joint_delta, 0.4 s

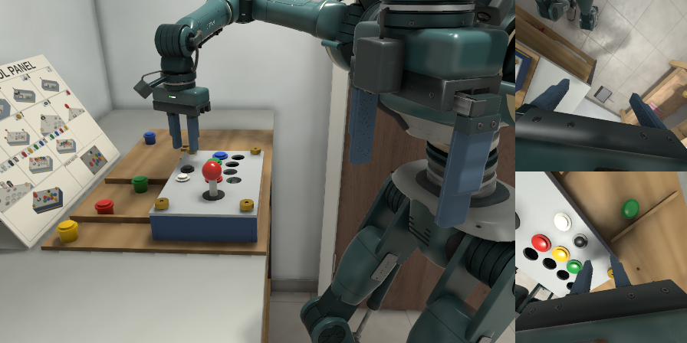R joints 108 54 -114 108 -83 78 8, 440 -252 105, 0 0 -100, 68 -73 0, 33. L joints 106 71 -78 124 -70 109 -123, 335 290 255, 0 0 -100, 0 100 0, 110. Torso joints 406. Base. Camera 546 537 401, -29 -86 -42, -95 32 -1

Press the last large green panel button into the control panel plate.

R433388510264527475453500 L501500501500501501500500
